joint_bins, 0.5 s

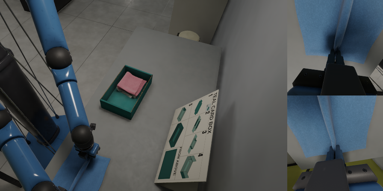R joints 27 6 81 0 -86 -116, 425 -395 15, 1 0 -100, 100 -3 1, 8. L joints -48 35 37 0 -71 -44, 432 -174 16, 0 0 -100, -100 3 0, 8. Torso joints 789. Base. Camera 718 -412 934, -15 58 -80, 94 32 6

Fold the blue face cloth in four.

128 124 169 128 91 128 12 128 108 201 128 76 128 15 128 128 128 128
